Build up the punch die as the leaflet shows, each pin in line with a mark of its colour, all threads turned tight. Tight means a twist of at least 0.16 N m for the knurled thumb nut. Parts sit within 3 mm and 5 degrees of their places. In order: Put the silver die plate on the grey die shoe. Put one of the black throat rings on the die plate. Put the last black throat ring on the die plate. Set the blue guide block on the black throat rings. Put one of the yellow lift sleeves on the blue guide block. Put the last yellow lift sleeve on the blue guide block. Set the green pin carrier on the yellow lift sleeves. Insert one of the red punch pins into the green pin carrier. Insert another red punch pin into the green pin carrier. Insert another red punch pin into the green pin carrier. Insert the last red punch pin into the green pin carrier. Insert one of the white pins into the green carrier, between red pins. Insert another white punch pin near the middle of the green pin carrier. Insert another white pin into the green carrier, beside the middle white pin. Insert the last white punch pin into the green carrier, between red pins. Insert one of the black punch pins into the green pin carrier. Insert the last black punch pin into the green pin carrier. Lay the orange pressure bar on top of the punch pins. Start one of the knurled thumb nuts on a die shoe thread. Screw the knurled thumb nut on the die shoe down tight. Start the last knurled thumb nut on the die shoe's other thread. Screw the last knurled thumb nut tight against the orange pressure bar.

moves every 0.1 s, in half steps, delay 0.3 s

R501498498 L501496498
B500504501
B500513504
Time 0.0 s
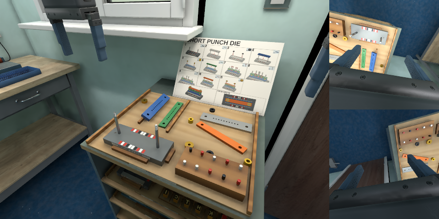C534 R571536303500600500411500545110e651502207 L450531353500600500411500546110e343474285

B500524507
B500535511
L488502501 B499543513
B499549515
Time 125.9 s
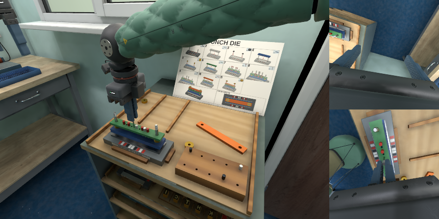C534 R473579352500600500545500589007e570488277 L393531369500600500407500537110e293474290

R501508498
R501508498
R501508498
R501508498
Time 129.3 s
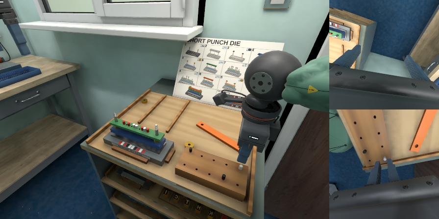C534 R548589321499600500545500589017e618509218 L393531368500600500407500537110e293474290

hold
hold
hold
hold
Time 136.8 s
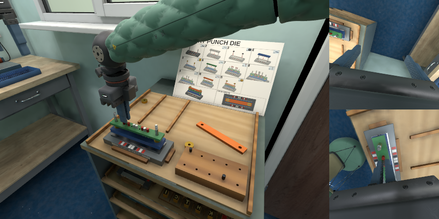C534 R466583356500600500545500589007e563488283 L393531369500600500407500537110e293474290

hold
hold
R501496498500500500510
hold
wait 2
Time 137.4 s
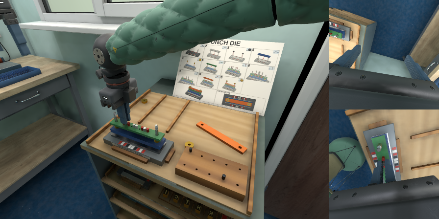C534 R466584356500600500545500589007e563489283 L393531369500600500407500537110e293474290

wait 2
R505468496e497492497
R512442492
R538442481
R567460471
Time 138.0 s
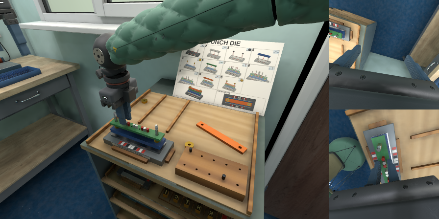C534 R467584356500600500545500589017e563489283 L393531369500600500407500537110e293474290

R590482464e564506448
R601502459e570512445
R601510459e571520444
R603510458e570524440
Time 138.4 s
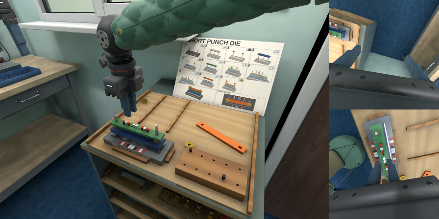C534 R475573352500600500545500589017e570485275 L392531368500600500407500537110e293474290

R603512458e568526439
R599516459e564530440
R586540465e554538457
R565564473e542542478
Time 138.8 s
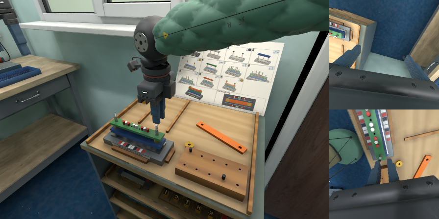C534 R497575344500600500545500589017e586487260 L393531369500600500407500537110e293474290

R537564485e523536500
R512550492e508526514
R501526496
hold
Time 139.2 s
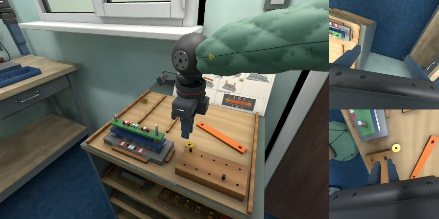C534 R515584337499600500545500589017e599494248 L393531368500600500407500537110e293474290

hold
hold
R503508497
R504518499
